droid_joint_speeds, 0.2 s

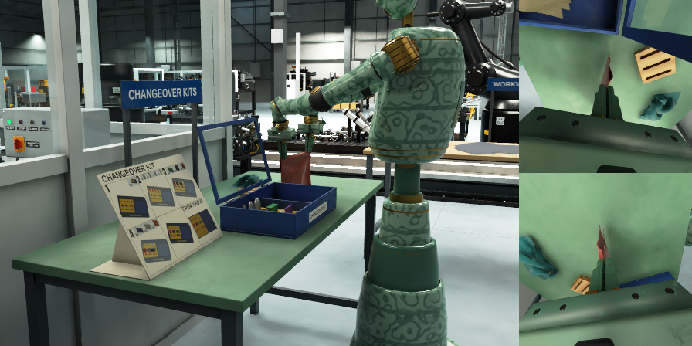R joints 57 49 -76 92 97 -84 -11, 451 -253 183, 3 17 -99, -97 24 1, 2. L joints 60 -5 -66 46 88 -97 -30, 507 -32 183, -5 -16 -99, 97 -24 -1, 2. Torso joints 519. Base. Camera -100 2101 504, 31 -93 -17, -95 -32 -1

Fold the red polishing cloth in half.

[-0.05, 0.05, -0.02, 0.15, -0.08, 0.04, 0.10, 0.98, -0.10, 0.13, -0.04, 0.32, -0.01, -0.06, 0.18, 1.00, 0.000, 0.000, 0.000, 0.00]
